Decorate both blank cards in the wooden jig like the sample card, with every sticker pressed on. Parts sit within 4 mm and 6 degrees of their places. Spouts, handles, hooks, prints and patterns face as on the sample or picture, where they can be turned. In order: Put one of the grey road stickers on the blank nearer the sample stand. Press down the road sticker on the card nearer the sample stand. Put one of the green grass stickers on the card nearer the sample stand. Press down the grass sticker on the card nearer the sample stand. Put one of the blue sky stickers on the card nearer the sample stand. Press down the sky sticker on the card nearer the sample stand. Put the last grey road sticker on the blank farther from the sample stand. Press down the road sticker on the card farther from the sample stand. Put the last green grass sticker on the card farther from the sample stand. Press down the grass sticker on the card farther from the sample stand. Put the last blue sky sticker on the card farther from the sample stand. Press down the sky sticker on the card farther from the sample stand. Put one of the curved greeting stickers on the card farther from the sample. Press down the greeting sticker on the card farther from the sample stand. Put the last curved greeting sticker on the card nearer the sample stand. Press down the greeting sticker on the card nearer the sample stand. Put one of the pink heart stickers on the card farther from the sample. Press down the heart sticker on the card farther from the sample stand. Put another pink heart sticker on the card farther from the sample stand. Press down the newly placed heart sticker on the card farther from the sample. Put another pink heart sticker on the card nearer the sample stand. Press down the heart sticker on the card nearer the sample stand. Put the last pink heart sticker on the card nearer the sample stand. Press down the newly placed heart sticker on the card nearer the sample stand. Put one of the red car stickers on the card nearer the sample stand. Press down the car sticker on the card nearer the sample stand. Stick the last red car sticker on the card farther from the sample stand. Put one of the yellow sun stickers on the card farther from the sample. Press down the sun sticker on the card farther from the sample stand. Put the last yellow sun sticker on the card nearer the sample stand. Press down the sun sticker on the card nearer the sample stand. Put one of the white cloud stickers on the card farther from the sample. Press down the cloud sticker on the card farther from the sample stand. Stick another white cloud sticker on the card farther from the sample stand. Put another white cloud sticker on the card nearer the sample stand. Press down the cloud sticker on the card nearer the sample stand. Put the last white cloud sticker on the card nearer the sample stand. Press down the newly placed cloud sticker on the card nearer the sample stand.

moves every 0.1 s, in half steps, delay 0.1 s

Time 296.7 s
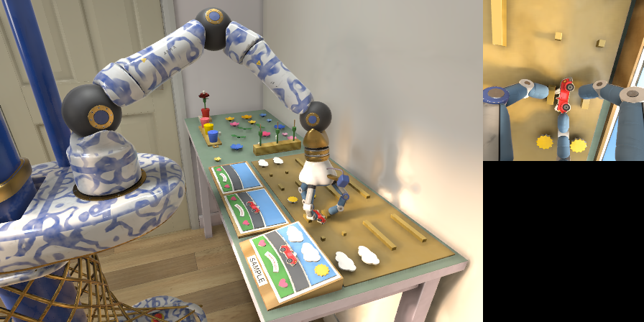C526 R547615407508598481401509507049t500468633i527516633m470517634e483506445

R501498494m511496495
hold
hold
R501498492m512495495
hold
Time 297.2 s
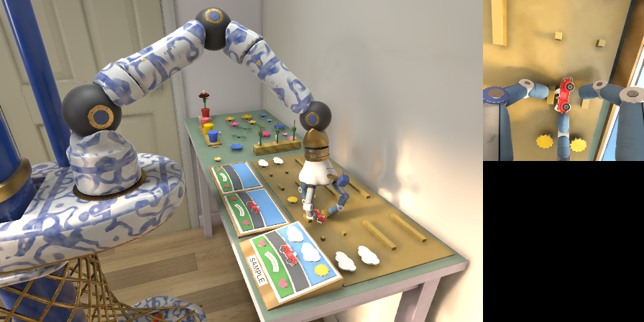C526 R547615407508598481401509507048t500468633i527516633m471517633e482506445

Rm512495495
Rm513495494
hold
hold
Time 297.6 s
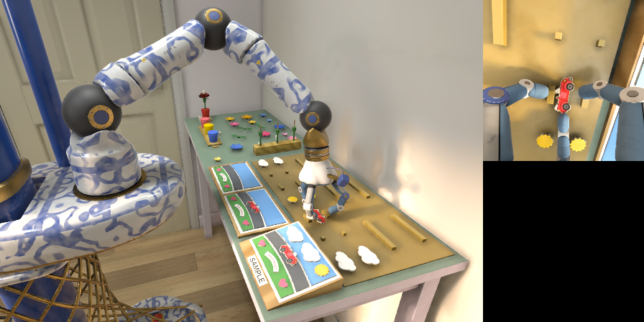C526 R547615407508598481401509507048t500468633i527516633m471517633e482506445

Rm513495494
R503502490
Rm514494494
R501502490500500500500
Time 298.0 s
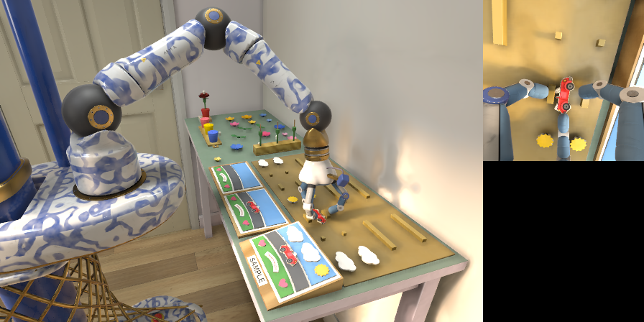C526 R547615407508598481401509507048t500468633i527516633m472516632e483506445

R501500496m499500501
R500498498m491504505
Rm490504505
Rm493503503
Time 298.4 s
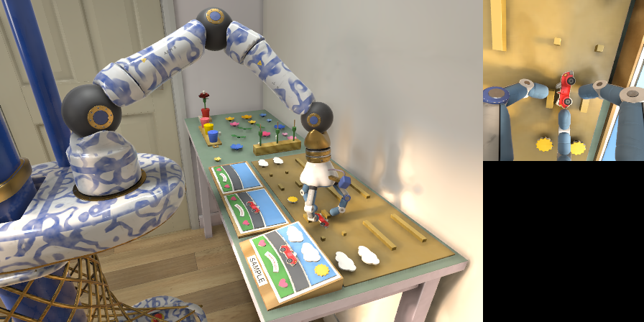C526 R548615405508598481401509507042t500468633i527516633m480513630e483506444

hold
hold
R501500496500502500500
R501502492500504500500
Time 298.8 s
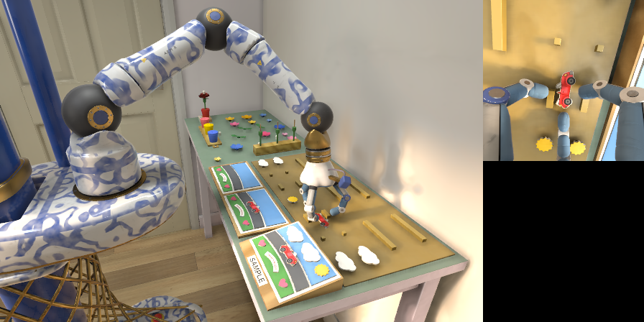C526 R548615405508598481401509507047t500468633i527516633m473516633e483506444

R501502490500506500500
R499500492
R501498492500502500500
R501498492
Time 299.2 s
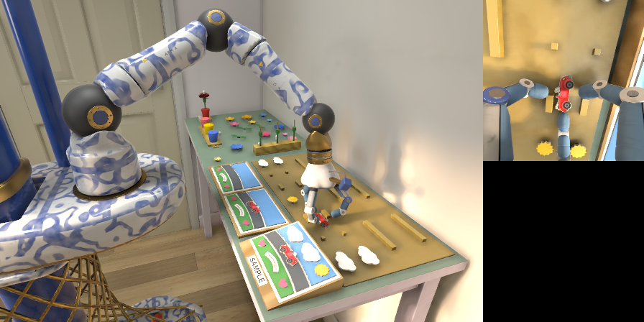C526 R548616404507598481401509510047t500468633i527516633m473516633e484507444

R503498492
R503500492
R503500490m503498499
R502500488
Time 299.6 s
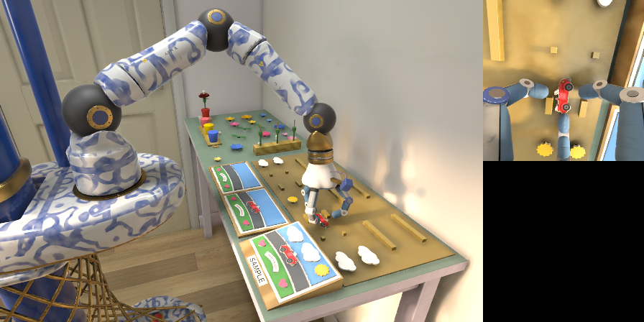C526 R548615402507598481401509510049t500468633i527516633m470518634e484507443

R504500486m505496498
R505502482m507496498
R505502481m509495498
R505502481m512493497
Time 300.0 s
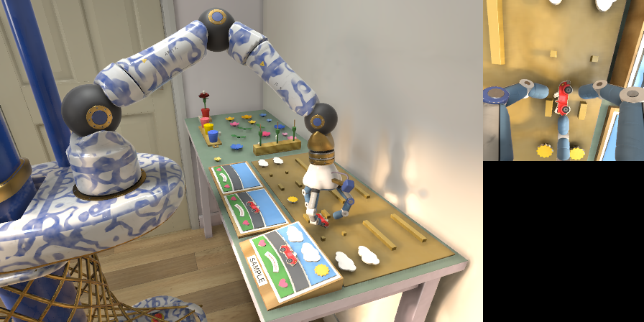C526 R549615401507598482401509510053t500468633i527516633m465520634e485506442

R507504481m515492497
R507504479m518491496
Rm520490495
Rm523488493
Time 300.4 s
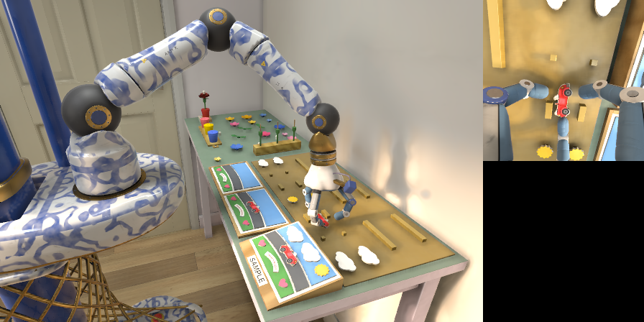C526 R549615400507598482401508510055t500468633i527516633m461521635e486506440

Rm525487492
Rm527486491
Rt500500501m529485490
R504506486m531484488
R501506490m532484487
R501506494m533483485
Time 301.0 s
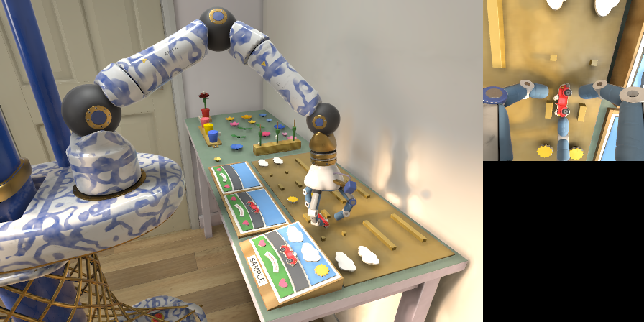C526 R549615400506598483401508510055t500468634i527516633m463521635e486506440

R501506494m532484484
R501504494m531484484
R501502494m529485483
hold
